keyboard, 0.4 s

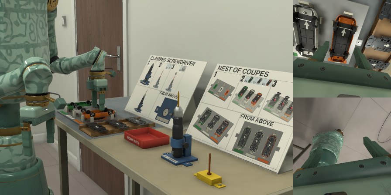R -308 340 1019, -1 100 0, -26 0 -96, 110. L -208 340 1548, 1 100 0, 50 0 -87, 68. Base. Camera 406, 0 19 98, 100 0 0

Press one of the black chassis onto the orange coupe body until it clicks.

L> d3 r27 s39 e25
